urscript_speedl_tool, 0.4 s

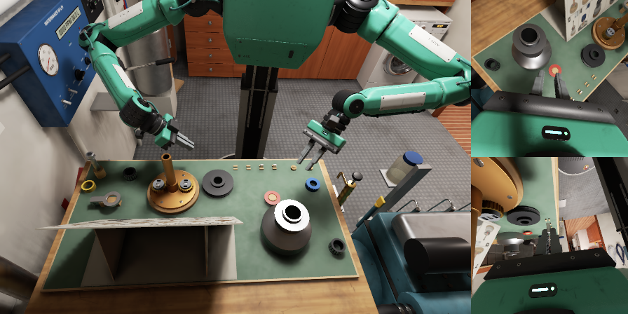R -121 661 610, 71 70 4, -6 0 100, 5. L 244 590 489, -47 77 -44, -68 -1 73, 22. Base. Camera 1685, 4 76 65, 100 -6 0

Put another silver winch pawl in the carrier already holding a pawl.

speedl(in_tool([0.139, -0.108, -0.147, 0.00, 0.00, 0.00]), a=5) # right
rq_move(255) # right
speedl(in_tool([0.000, 0.000, 0.000, 0.00, 0.00, 0.00]), a=5) # left
rq_move(204) # left
set_base([0.000, 0.000, 0.000])
